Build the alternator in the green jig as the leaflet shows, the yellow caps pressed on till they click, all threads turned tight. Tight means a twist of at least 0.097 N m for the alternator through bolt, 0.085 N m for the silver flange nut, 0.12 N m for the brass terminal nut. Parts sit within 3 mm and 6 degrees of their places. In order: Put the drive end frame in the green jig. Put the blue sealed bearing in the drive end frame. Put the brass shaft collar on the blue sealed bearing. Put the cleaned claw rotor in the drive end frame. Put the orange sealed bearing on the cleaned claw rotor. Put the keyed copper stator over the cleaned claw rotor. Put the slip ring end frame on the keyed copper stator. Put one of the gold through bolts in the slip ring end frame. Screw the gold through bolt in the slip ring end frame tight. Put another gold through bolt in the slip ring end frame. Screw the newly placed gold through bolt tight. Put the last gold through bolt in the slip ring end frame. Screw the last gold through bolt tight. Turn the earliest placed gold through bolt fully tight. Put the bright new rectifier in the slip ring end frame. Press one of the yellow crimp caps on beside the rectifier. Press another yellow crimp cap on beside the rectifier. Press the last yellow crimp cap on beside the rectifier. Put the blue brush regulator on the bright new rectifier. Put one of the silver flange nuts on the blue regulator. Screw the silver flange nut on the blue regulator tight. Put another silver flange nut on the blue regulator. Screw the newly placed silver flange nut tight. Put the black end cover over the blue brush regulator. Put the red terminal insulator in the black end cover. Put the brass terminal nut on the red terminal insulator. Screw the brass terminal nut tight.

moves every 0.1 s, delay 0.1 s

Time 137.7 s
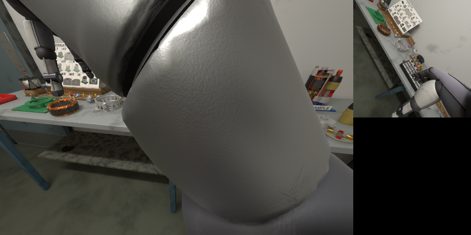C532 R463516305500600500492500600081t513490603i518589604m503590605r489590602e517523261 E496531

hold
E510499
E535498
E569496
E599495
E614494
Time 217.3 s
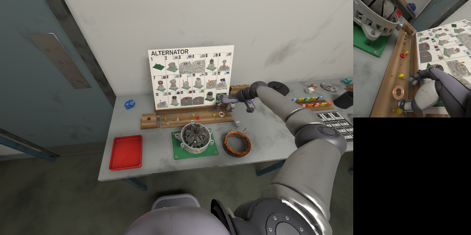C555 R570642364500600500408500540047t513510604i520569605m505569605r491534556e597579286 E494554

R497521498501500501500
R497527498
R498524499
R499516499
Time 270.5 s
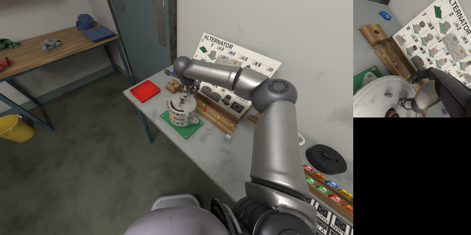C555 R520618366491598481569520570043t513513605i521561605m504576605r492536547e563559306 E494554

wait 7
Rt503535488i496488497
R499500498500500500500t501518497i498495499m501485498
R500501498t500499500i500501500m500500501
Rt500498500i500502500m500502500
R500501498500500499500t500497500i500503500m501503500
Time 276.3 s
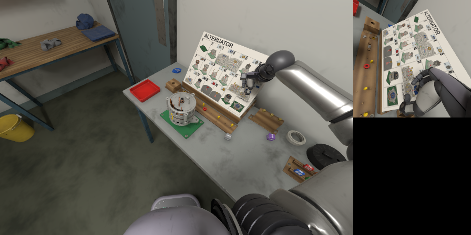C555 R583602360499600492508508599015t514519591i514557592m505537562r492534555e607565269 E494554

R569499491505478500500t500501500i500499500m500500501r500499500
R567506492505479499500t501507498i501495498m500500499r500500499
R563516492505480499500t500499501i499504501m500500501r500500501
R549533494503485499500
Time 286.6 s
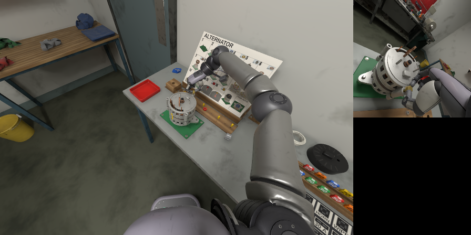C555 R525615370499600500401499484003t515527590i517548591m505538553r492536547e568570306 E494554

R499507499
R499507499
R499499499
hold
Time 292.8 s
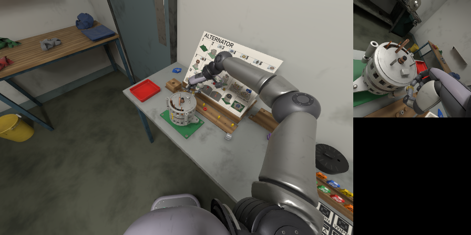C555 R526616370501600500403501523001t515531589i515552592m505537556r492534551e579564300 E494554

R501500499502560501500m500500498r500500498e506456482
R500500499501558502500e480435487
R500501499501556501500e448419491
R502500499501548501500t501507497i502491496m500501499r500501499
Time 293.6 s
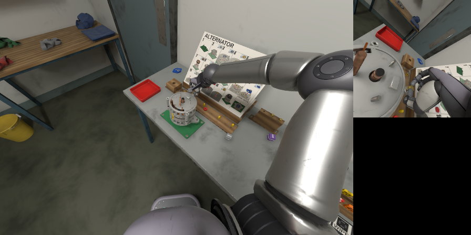C555 R526616370501600500463501593002t515530589i515552592m505538554r492534549e572537293 E494554

R503498500500446500500
R500498500500440500500
R499498499500435501500t500500502m500500504r500500504
R498499499500445502500t500504502m500500508r500500506
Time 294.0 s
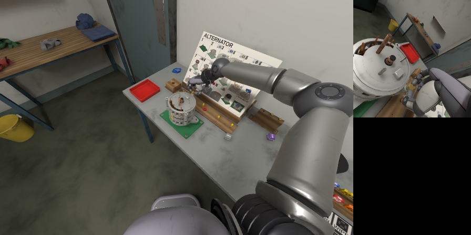C555 R526616370502600499419502558006t515528589i514556592m505537554r492534549e581555296 E494554

R498499498501465502500t500503502
hold
R499498498t500502500
hold
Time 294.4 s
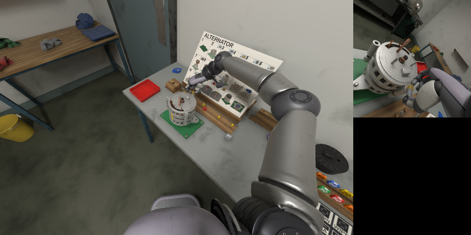C555 R526616370500600500401500514004t515530591i514556592m506537562r492534555e577563301 E494554

Rt500498499i500499499
Rt500502498i501494498m500500499r500500499
Rt501507495i502490496m500500497r500500497
Rt501511494i502487494
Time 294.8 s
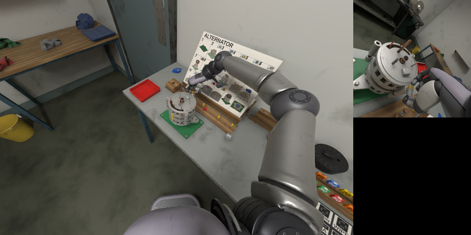C555 R526616370500600500401500513003t515530590i515555591m506537562r492534555e576563301 E494554

Ri502489495m500500497
R500499499500516500500m500500497r500500498e511496493
R501499499500538499500r500500498
R501500499500555500500m500500497r500500498
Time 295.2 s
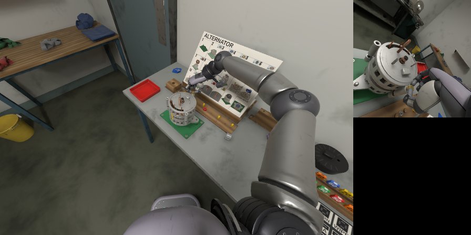C555 R526616370500600500401500516001t515531590i515553591m506537558r492534552e577563301 E494554

R500500499501560501500i502488494r500500498e512460479
R499500499501559501500
R498501499501556501500t501510494m500500498r500501498e463432489
R499501499501555501500e428421491
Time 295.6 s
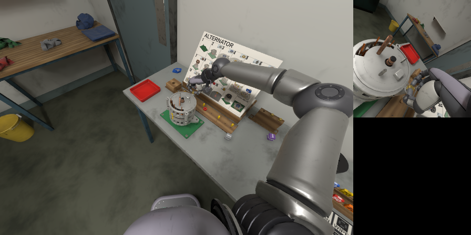C555 R526616370502600500429501570001t515531590i515553591m506537555r492534550e581552296 E494554

R502500499501539501500t501506497i501494497m500500499r500500499
R502500499500507500500t501501500i500499500m500500501r500499501
R502500500500476500500t501499500i500502500
R503500500499454500500t501497500i500503500
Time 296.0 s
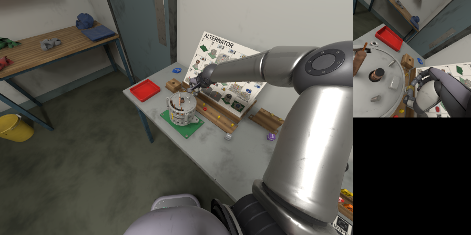C555 R526616370501600500466500594001t514531590i515553591m506537554r492534548e566533293 E494554

R504499501500446500500
R502498501500441500500
R500497500500435501500
R498498499500439501500t500504501m500500507r500500506
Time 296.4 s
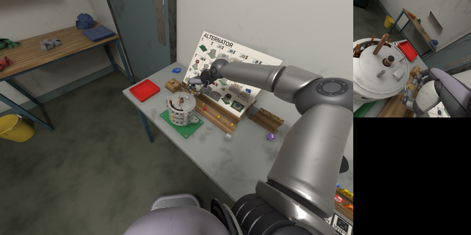C555 R525617370502600499423502564006t515528590i515556591m506537555r492534549e580552296 E494554

R499498498501456502500
R498499498
hold
Rt500499500
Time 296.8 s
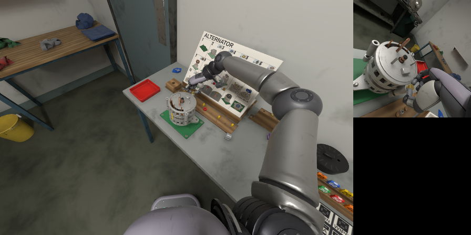C555 R526616370500600500401500515002t515531591i515556591m506537562r492534555e577562301 E494554

Rt500501498i500497499
Rt501506496i501492497m500500497r500500498
Rt501511493i502488495
R500499499500508500500r500500497
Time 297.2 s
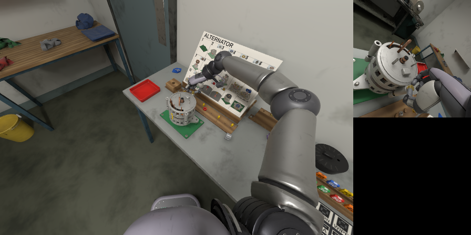C555 R525616370500600500401500514001t515532590i515554590m506537562r492534555e576563301 E494554

R500499499500529499500m500500497
R500499499500549500500r500500498e521473480
R500499499501560500500m500500497r500500498
R500500499501561501500m500500497r500500498
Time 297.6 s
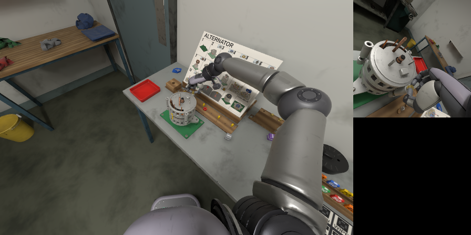C555 R526616370502600500407502536001t515532590i515554591m506537558r492534552e580559299 E494554

R499500500501559501500
R499501500501557501500m500500498r500500498
R501500500501547501500t501507496i501493497
R501500500500515501500t500502499i500499499m500500501r500500501
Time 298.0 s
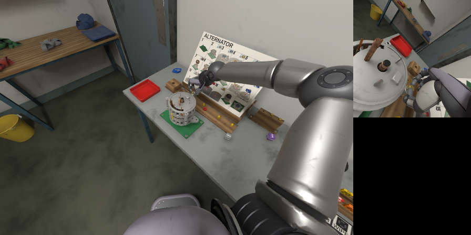C555 R525616370501600500449501586001t515531590i515553590m506537555r492534550e573540294 E494554

R501500501500482500500t501499500i500501500
R502500501499458500500t501498500i500503500
R504499501500447500500t501498500
R503498501500442500500t500499500
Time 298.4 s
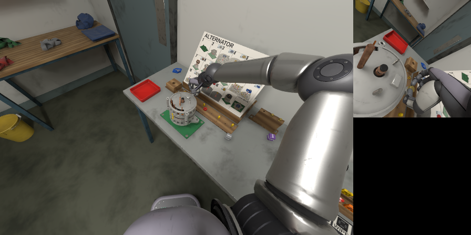C555 R525617370501600499449501586003t515530590i515554590m506537556r492534551e574540294 E494554

R500497500500436501500
R499498499500436501500
R499498499500453502500
R498499498501473502500t500497500i500499500m500500502r500500501
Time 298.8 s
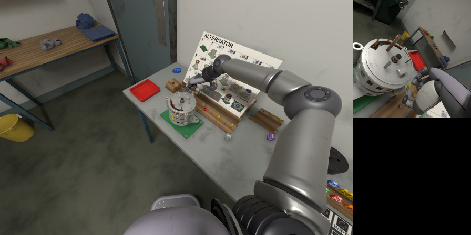C555 R526616370502600499407502536005t516529590i515556591m506537556r492534551e579559299 E494554

Rm500500503r500500502
Rt499496501i499498501m500500504r500500503
Ri499499501m500500504r500500503
hold
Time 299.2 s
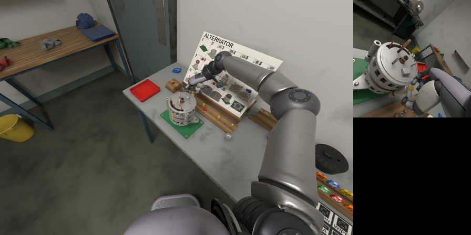C555 R525616370500600500401500513007t515526590i515555591m506537558r492534553e576563301 E494554

R498500500
R496499501500501499500t500501500i500499500m500500502r500500501
R495499501t500505500i501495500
hold
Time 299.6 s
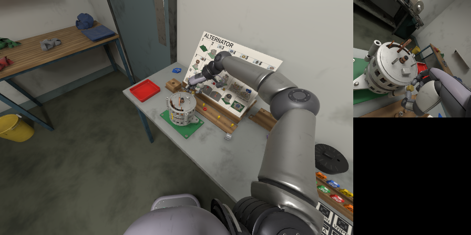C555 R525616370500600500401500514008t515525591i515555592m506537561r492534555e576563302 E494554

Ri501495500
Rt500497500i500495500
Rt500500499i500498499
Rt501505496i501494496m500500498r500500498
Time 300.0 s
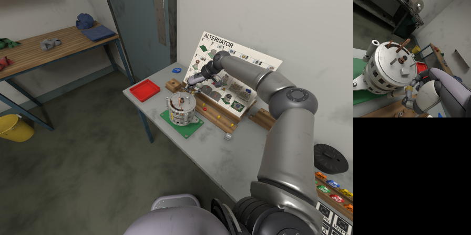C555 R524616370501600500401501514004t515526591i515550592m506537562r492534555e575562302 E494554

Rt501512494i502490494m500500497
Rt501512494i502490494r500500497
R499499499500514500500t501513494i502488494m500500497
R500499499500536500500m500500497r500500498e520484485
R500499499500554500500r500500498
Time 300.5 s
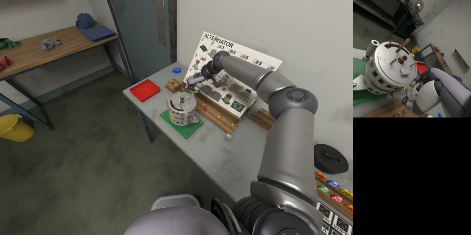C555 R524616371501600500401501516003t515527590i516549591m506537559r492534552e575562302 E494554

R499499498501560501500i499489493m500500497r500500498
R498500498501560501500
R497501498501557501500t503513494m500500498r500500498
R498500498500557501500m500500498r500500498
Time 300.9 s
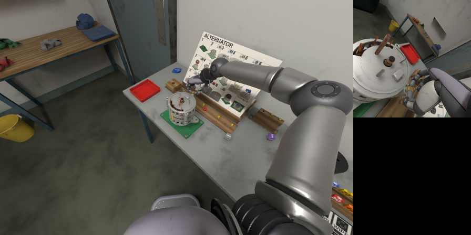C555 R524617371501600500428501570003t514527590i516549592m506537556r492534550e579550296 E494554

R499499499500537501500t502507497i501494497m500500499r500500499
R499500499500504500500t501500500i501500500m500500501r500500501
R498500499500471499500t501498500i501501500
R500499500500452499500t500497500i500503500
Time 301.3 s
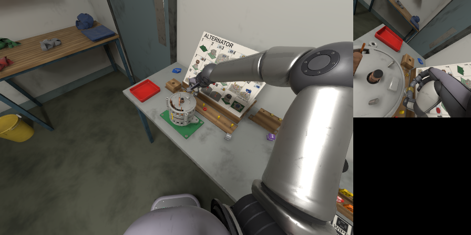C555 R524617370500600499466501594003t513527590i515549592m506537555r492534549e565534294 E494554

R504498502500444500500t500496500i500505500
R503498502500439501500
R501498500500434501500t500497500i500502500
R499498499500442502500t501504500i499495500m500500507r500500505
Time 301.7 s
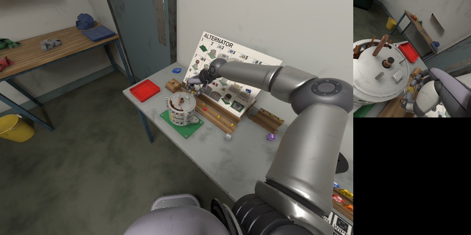C555 R524617371502600499421502561009t513523590i516553592m506537556r492534550e579554297 E494554

R498498498501461502500i499495500
Ri500495500
Rt501501500i501495500r500500502
Rt500500499i500498499
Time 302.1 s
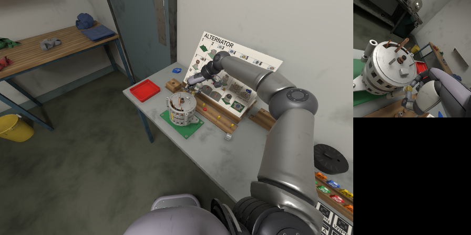C555 R524617370500600500401500515005t514526591i515549592m506537562r492534555e575563302 E494554

Rt501505497i501493496m500500498r500500499
Rt501511495i502490493m500500497r500500497
Rt501512494i502489492
R500499499500512499500t502513494i503487492m500500497
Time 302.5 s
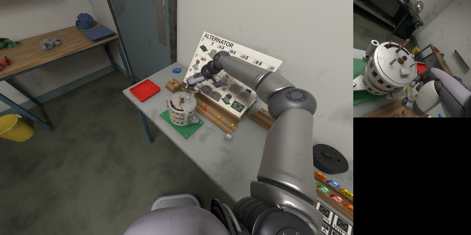C555 R524617370500600500401500514003t514526590i515548592m506537561r492534554e575563302 E494554

R500500499500534499500r500500498
R500499498500552499500m500500497r500500498e522471479
R500500499501560500500r500500498
R499500498501560501500
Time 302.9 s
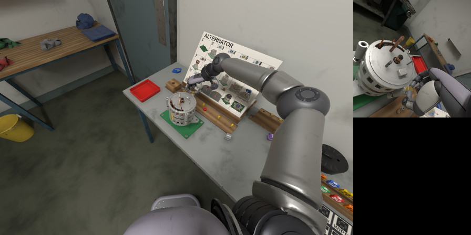C555 R525617371502600500408502540003t515527590i515548592m506537558r492534551e579559299 E494554

R498501498501558501500m500500497r500500498
R497501497501556501500e431425490
R499500498501542501500t501508497i502492496m500500499
R498500498501509500500t501501500i500498500m500500502r500500501
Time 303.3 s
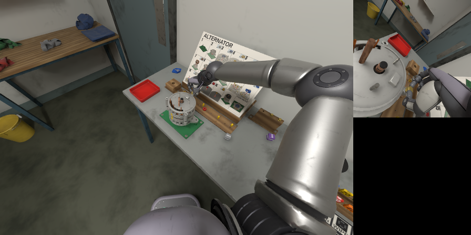C555 R524617371501600499452501588003t513527590i515548592m506537555r492534549e571540295 E494554

R498500499500477500500t502499500i500501500
R499499500500453500500t502497500i499503500
R505498502500444500500t500496500i499505500
R505497502500438500500t499496500
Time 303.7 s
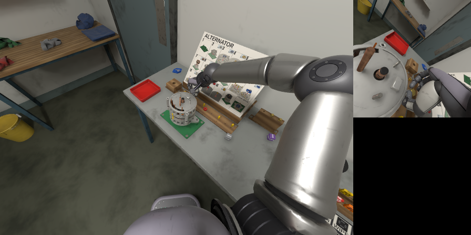C555 R524617370501600499447501585004t515526590i515549592m506537557r492534550e574542295 E494554

R502498500500433500500t500497500
R498498499500440502500t501504501i501494500m499500506r500500505
R498499498500458502500t501504501i501494500
Rt500504500i501494499
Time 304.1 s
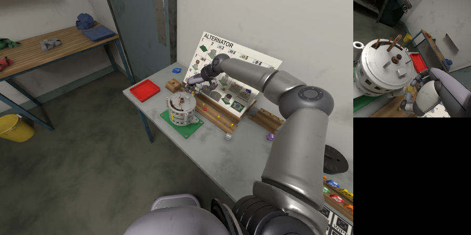C555 R524617371502600499405502531009t514522590i515552592m506537558r492534551e577560300 E494554

Rt500500499i500499499
Rt500503498i501495497m500500499
Rt501508496i502490494m500500497r500500498
R499499499t501512495i503486492
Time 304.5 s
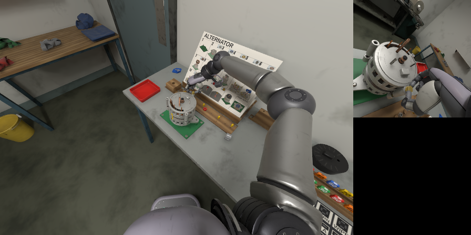C555 R524617370500600500401500513005t515525590i515549592m505537562r492534555e575563302 E494554

Rm500500497r500500497
R500499499501511500500t501512495i502486492m500500497
R500499499501532499500i503486491r500500498
R500499499501551500500t501512494m500500497r500500498e523472479
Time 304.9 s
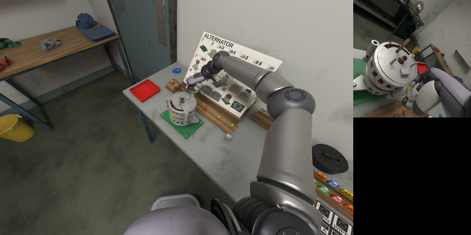C555 R524617371501600500401501515003t515526590i515548593m505537558r492534552e575563302 E494554

R500500499501560500500r500500498
R499500498501561501500
R498500498501559501500m500500498r500500498
R498501497501557501500
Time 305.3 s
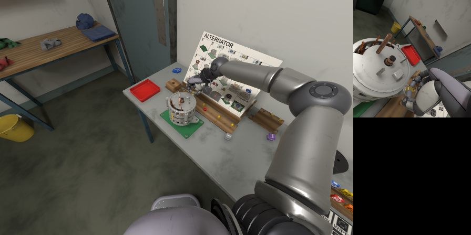C555 R524617371502600500426502567003t515526590i516548593m505537556r492534550e579551296 E494554

R499500497501544501500t501508497i501491495
R499499498500512501500t501501500i500498500m500500501r500500501
R498499498500479500500t501499500i500501500
R500499499499456500500t501497500i500503500
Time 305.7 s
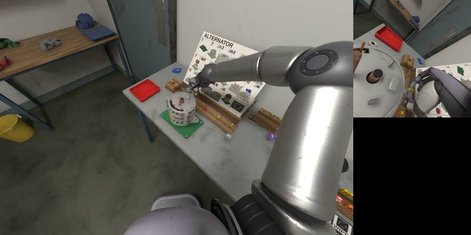C555 R525617371501600500467500594003t513526590i515548593m505537554r492534549e564533293 E494554

R504499501500446500500t501496500i500505500
R504498502500441500500t500495500i500505500
R501498501500436501500t500498500i499506499m500500502r500500502
R499498499501437501500t500505500i500494499m500500507r500500506
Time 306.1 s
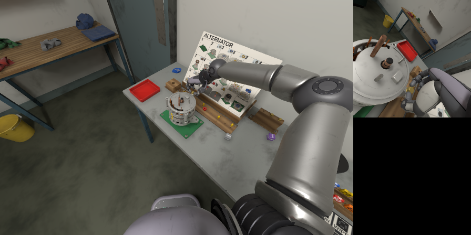C555 R524617371501600499424502565010t514522590i515552593m505537555r492534550e579552296 E494554

R498498498501454502500t500505500i500494499
Rm500500505
Rt500503500i500499499
R499499498t501501499i501497498
